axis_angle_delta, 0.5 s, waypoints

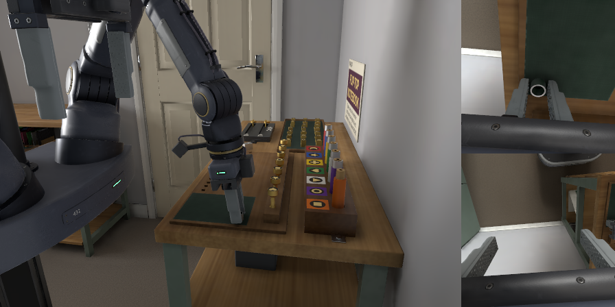R 377 -253 1091, 0 0 -100, 0 100 0, 110. L 471 4 823, 14 0 -99, 0 100 0, 24. Base. Camera 589 -552 1136, -21 92 -32, 98 21 -3

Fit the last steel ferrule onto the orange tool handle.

right position: 0.0 0.0 0.0; rotation: -0.76 0.65 0.04 0.1
left position: 0.4 0.0 1.9; rotation: 0.09 -1.00 -0.01 0.4; gripper: 1.0
base: 0.0 0.0 0.0
